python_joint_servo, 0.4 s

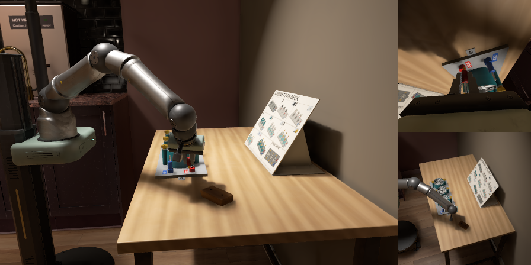R joints 37 61 -3 64 35 80 52, 584 -276 65, 8 61 -79, -97 22 7, 14. Torso joints 531. Camera 559 -1179 374, 7 97 -23, 100 -7 -2
arm.servo_j([0.641, 1.062, -0.045, 1.111, 0.606, 1.393, 0.905])
arm.gripper.move(0.014)
torso.move(0.531)

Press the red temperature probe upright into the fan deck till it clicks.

arm.servo_j([0.677, 1.095, 0.027, 1.124, 0.674, 1.394, 0.816])
arm.gripper.move(0.000)
